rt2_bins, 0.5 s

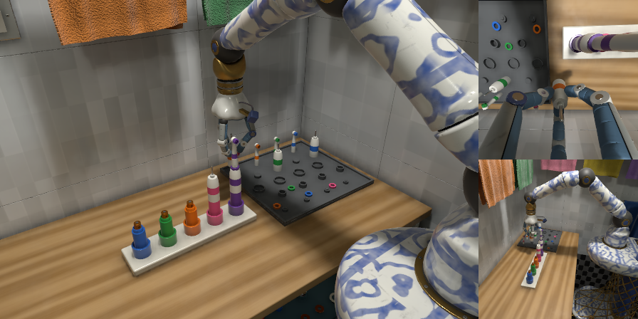R 616 49 144, 0 -1 -100, 51 86 -1, 19, tips 0 -15 145, 17 10 146, -15 10 146. Base. Camera -53 477 567, 72 -48 -50, -56 -83 -2

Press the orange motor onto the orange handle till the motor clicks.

0 117 216 144 128 127 130 219 128 128 128 128 128 128 128 128 128 128 128 128
